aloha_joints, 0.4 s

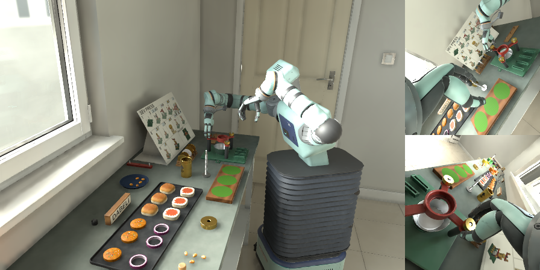R joints 86 63 -46 107 118 -82 22, 546 -101 906, -3 3 -100, 43 90 1, 34, tips 13 16 105, 18 63 106, 3 62 105. L joints 119 96 -51 121 146 -96 51, 431 202 1090, 0 0 -100, -76 65 0, 40, tips 13 -13 105, 18 -66 106, 3 -66 105. Torso joints 106. Base. Camera 871 1494 1531, -17 -92 -36, -98 17 1
[2.071, 1.675, -0.895, 2.109, 2.547, -1.677, 0.898, 0.50, 0.013, -0.013, 0.105, 0.018, -0.066, 0.106, 0.003, -0.066, 0.105, 1.510, 1.106, -0.798, 1.872, 2.059, -1.428, 0.383, 0.42, 0.013, 0.016, 0.105, 0.018, 0.063, 0.106, 0.003, 0.062, 0.105, 0.106, 0.000, 0.000, 0.000]

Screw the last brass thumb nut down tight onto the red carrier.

[2.071, 1.675, -0.895, 2.109, 2.547, -1.677, 0.898, 0.50, 0.013, -0.013, 0.105, 0.018, -0.065, 0.105, 0.003, -0.065, 0.105, 1.510, 1.104, -0.799, 1.876, 2.054, -1.426, 0.388, 0.50, 0.013, 0.013, 0.104, 0.018, 0.067, 0.105, 0.003, 0.065, 0.105, 0.106, 0.000, 0.000, 0.000]
